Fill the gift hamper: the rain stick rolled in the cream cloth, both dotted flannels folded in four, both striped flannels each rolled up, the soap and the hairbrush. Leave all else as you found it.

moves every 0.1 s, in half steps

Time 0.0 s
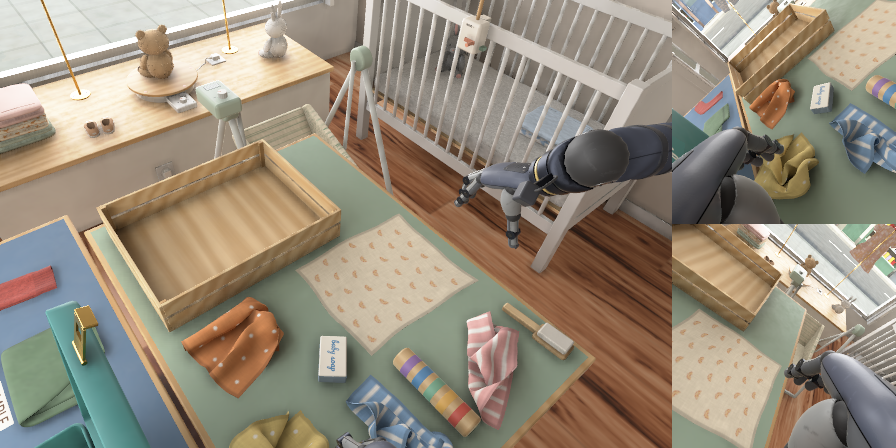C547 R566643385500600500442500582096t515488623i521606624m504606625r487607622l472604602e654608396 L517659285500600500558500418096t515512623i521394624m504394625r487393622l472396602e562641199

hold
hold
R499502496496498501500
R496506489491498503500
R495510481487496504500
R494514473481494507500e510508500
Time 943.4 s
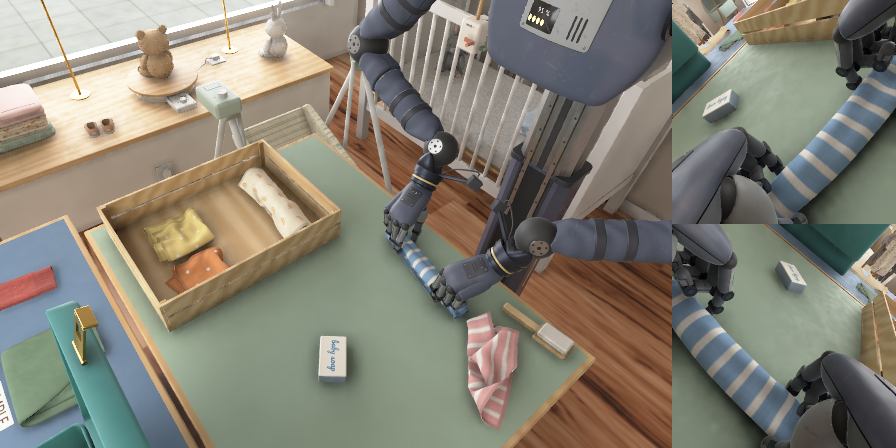C547 R543700421504600492430497429022t515521624i515571625m507544574r490540566l479539560e519626509 L562700387496600507598503520023t515480624i515428625m506457574r490460566l479461559e664631371

Rt500504500i500495500 Lt500497500i500504500
Rt500504500i500495500 Lt500496500i500505500
Rt500505500i500495500 Li500505500
Rt500505500i500495500 Lt500496500i500505500
Rt500505500i500495500 Lt500496500i501505500
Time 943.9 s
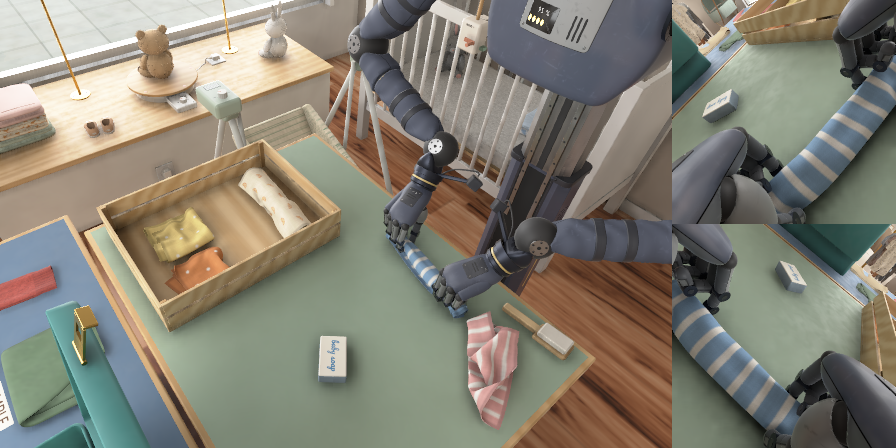C547 R543700421504600492430497429011t515528625i515564625m507544574r490540566l479539560e519626509 L562700387496600507598503520015t515475624i515434625m506457574r490460566l479461559e664631371

Rt500505500i501495500 Lt500496500i501505500
Rt500505500i501495500 Lt500496500i501505500
Rt500505500i501495500 Lt500496500i500505500
Rt499505500i500495500 Lt499495500i500506500
Rt499505500i500494500 Lt499495500i500506500
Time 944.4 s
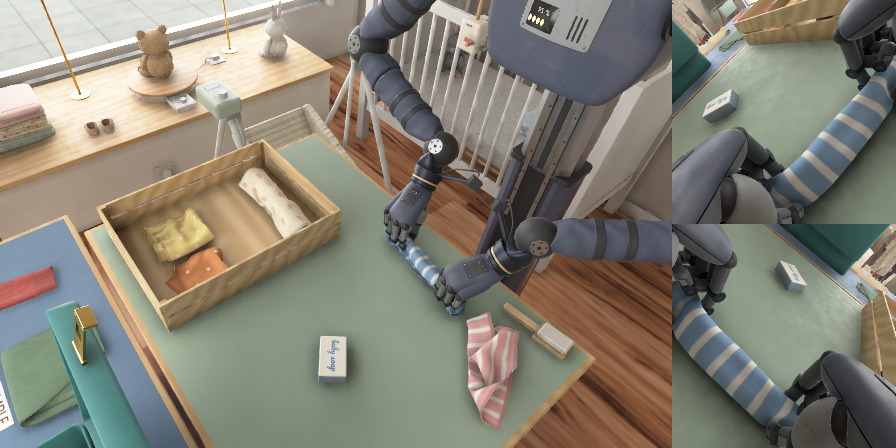C547 R543700421504600492430497429002t515534625i516558626m507544574r490540566l479539560e519626509 L562700387496600507598503520007t515471625i516440626m506456574r490460566l479461559e664631371

Rt500506500i501494500 Lt500495500i501506500
Rt500506500i501493499 Lt500494500i501507500
Rt500508499i501492498 Lt500493500i501508499
Rt500510499i501492498 Lt500493499i501508498
Rt501508497 Lt500491499i501504499
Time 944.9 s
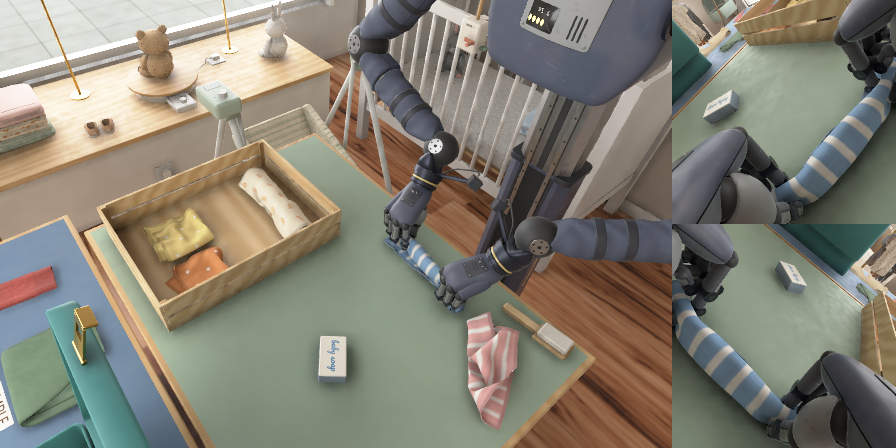C547 R543699421504600492430497429000t514536626i516554626m507544574r490540566l479539560e519626509 L561699387495600507598503520001t515468626i516447626m506456574r490460566l479461559e664631371

Rt501513496i502489497m500499499r500500498l500500498 Lt500492498i501506498
Rt502517494i503484494m500500497r500500497 Lt501487496i502510497m500500498r500499498l500500499
Rr500500497l501500497 Lt501483495i502515495m500500497r500500497l501500497
Rm500500497r500500497 Lm500500497r500500497
Rt501519494i502485494m500500497r500500497l501501498 Lt501483495m500500497r500500497l501499497
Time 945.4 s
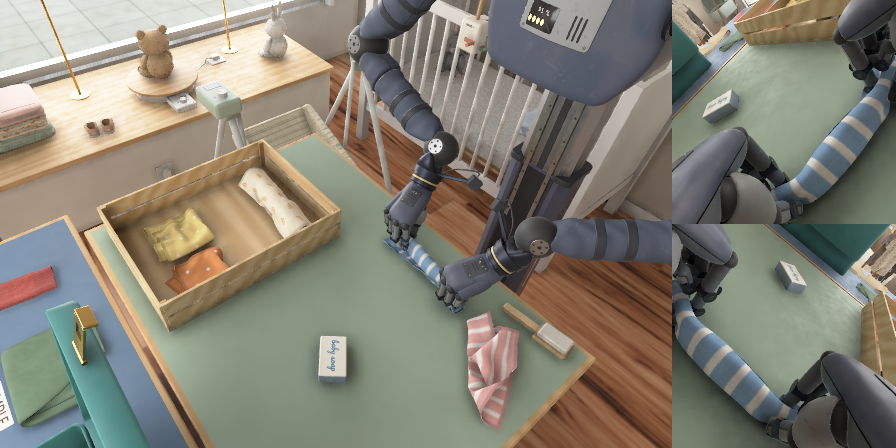C547 R543700421504600492430497429000t515537626i518553626m507544570r490540562l479539556e519626509 L562699387496600508598503520000t515467626i516448626m506456571r490460563l479461557e664631371

Rm500500497r500500497l500500498 Lm500500497r500500497
Rm500500497r500500497l500500498 Lm500500497r500500497l500500498
Rm500500497l500500498 Lm500500497r500500497l500500498
Rm500500497r500501497l500501498 Lm500500497l500500498
Rm500500497l500501498 Lm500500497r500499497l500499498
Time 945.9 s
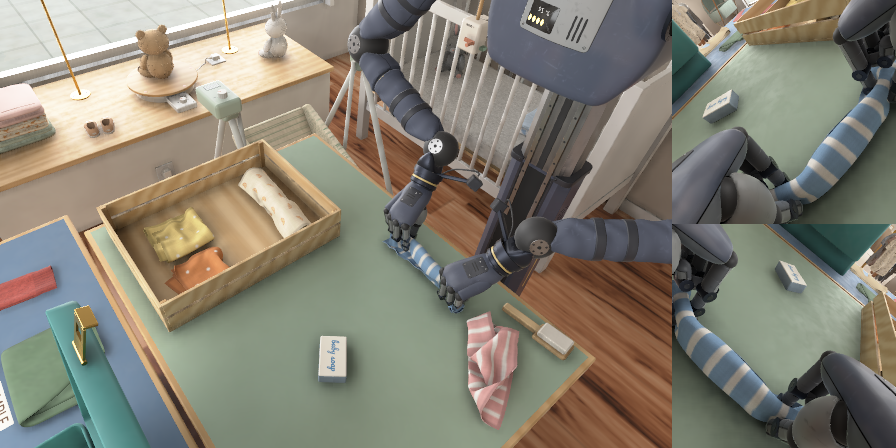C547 R543700421504600492430497429000t516538626i520553626m507544566r490540558l479540553e519626509 L562699387496600508598503520000t515467626i516448626m506456567r490460559l479460553e664631371

Rl500501498 Lm500500497l500499498
Rm500501498r500501499
Rl500501499 Lm500499498r500499499l500499499
Rr499501499 Ll500499499
Rr499501499 Lr499499499
Rr500502499 Lr499499499
hold
Rr500501500 Lr500499499
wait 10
R498498500t500520493i499482492e492498497 L500500500t501481494i503516494
